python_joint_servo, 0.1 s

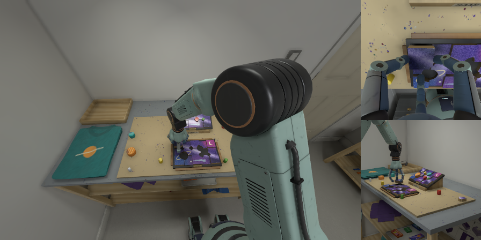R joints -24 26 107 -5 39 149, 419 196 69, 0 0 -100, -51 -86 0, 53, tips 0 -36 147, 31 19 147, -27 16 146. Torso joints 270. Base. Camera 52 205 678, 68 -4 -74, -6 -100 0
arm.servo_j([-0.424, 0.457, 1.870, -0.096, 0.685, 2.596])
arm.gripper.move(0.053)
arm.move_thumb(0.000, -0.036, 0.147)
arm.move_index(0.031, 0.019, 0.147)
arm.move_middle(-0.027, 0.016, 0.146)
torso.move(0.270)
base.move(0.000, 0.000, 0.000)

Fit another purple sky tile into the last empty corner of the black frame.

arm.servo_j([-0.430, 0.479, 1.876, -0.120, 0.655, 2.605])
arm.gripper.move(0.039)
arm.move_thumb(0.000, -0.031, 0.146)
arm.move_index(0.028, 0.014, 0.146)
arm.move_middle(-0.027, 0.015, 0.146)
